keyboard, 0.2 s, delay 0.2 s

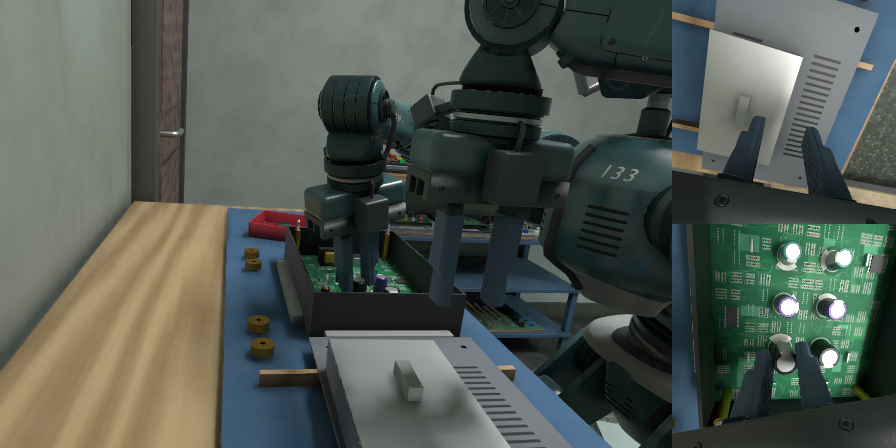R 47 210 578, 13 98 15, 85 -19 49, 21. L 119 136 373, 0 100 -1, 98 0 21, 34. Base. Camera 272, 2 24 97, 100 -10 0

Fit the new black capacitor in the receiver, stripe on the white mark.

R> f2 x21
